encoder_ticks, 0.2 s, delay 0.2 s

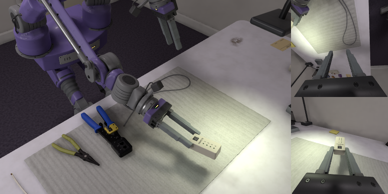R joints 1 44 111 71 12 102, 796 -139 79, 95 19 -26, 21 -98 7, 37. L joints -21 24 74 -22 70 102, 564 30 204, 27 21 -94, -94 26 -21, 45. Torso joints 160. Camera 1064 -558 679, -54 50 -68, 68 73 0
2055,2544,3315,2859,2185,3210,37,1808,2318,2890,1798,2845,3211,45,160

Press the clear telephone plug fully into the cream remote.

2110,2688,3175,2832,2356,3236,0,1808,2317,2890,1798,2845,3211,45,160
